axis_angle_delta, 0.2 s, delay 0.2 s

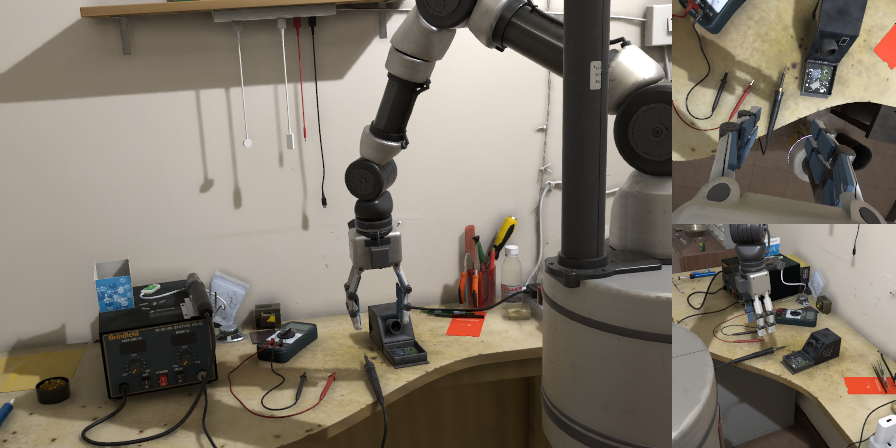R 385 332 896, 9 -2 -100, -1 -100 2, 72. Camera -910 559 1393, 96 -12 -24, -14 -99 -6

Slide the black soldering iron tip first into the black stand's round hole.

position: -1.4 1.6 -4.2; rotation: 0.79 -0.30 -0.54 1.6
